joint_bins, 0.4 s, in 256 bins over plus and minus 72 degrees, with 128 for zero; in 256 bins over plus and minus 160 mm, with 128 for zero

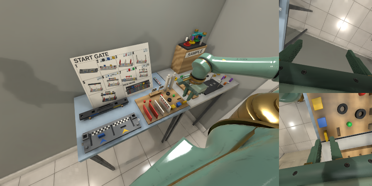R joints 93 104 -102 123 -124 88 -86, 302 -484 83, 0 1 -100, 99 -17 0, 22. L joints 141 58 -128 105 -102 100 -172, 474 337 250, 0 0 -100, 0 100 0, 110. Torso joints 277. Base. Camera 154 -46 531, 54 -39 -74, -58 -81 0

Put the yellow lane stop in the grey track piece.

125 126 123 124 129 118 131 51 128 128 128 128 128 128 128 255 128 128 128 128
